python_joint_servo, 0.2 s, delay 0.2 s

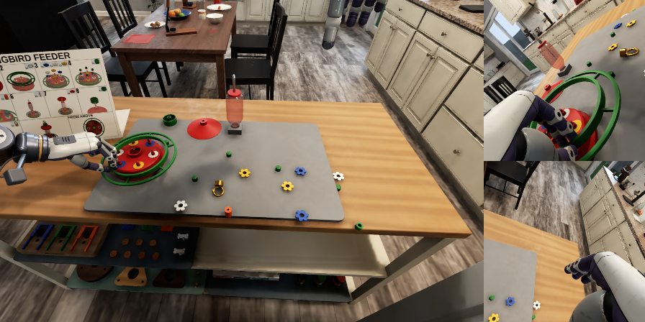R joints 138 29 -97 96 96 -102 86, 500 -119 444, 0 0 -100, 91 -42 0, 96, tips 15 -12 123, 21 106 124, 4 106 125, -13 107 122, -28 104 102. L joints 63 83 -74 96 135 -42 -65, 527 379 94, 20 -24 -95, -61 73 -31, 1, tips 16 -38 124, 24 -54 126, 7 -54 125, -10 -43 56, -22 -41 51. Torso joints 651. Base. Head 2 46. Camera 130 4 543, 69 3 -72, 4 -100 0
right.servo_j([2.415, 0.512, -1.694, 1.682, 1.678, -1.780, 1.497])
right.gripper.move(0.096)
right.move_thumb(0.015, -0.012, 0.123)
right.move_index(0.021, 0.106, 0.124)
right.move_middle(0.004, 0.106, 0.125)
right.move_ring(-0.013, 0.107, 0.122)
right.move_little(-0.028, 0.104, 0.102)
left.servo_j([1.098, 1.452, -1.300, 1.671, 2.354, -0.729, -1.127])
left.gripper.move(0.001)
left.move_thumb(0.016, -0.038, 0.124)
left.move_index(0.024, -0.054, 0.126)
left.move_middle(0.007, -0.054, 0.125)
left.move_ring(-0.010, -0.043, 0.056)
left.move_little(-0.022, -0.041, 0.051)
torso.move(0.651)
base.move(0.000, 0.000, 0.000)
head.move(0.042, 0.806)

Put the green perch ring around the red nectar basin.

left.servo_j([1.107, 1.429, -1.297, 1.631, 2.338, -0.756, -1.118])
left.gripper.move(0.000)
left.move_thumb(0.019, -0.055, 0.117)
left.move_index(0.021, -0.043, 0.122)
left.move_middle(0.006, -0.045, 0.120)
left.move_little(-0.021, -0.041, 0.051)
